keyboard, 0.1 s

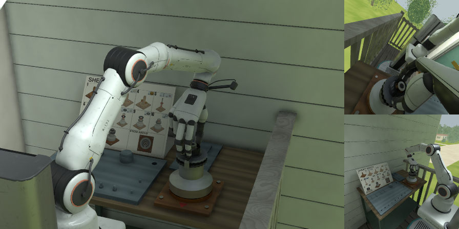R 74 752 1382, -1 100 0, -49 0 -87, 67, tips 22 22 177, 33 111 178, 9 110 178, -14 58 91, -31 56 84. Base. Camera 952, 0 42 91, 100 -1 0

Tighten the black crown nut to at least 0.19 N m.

> q12 x1
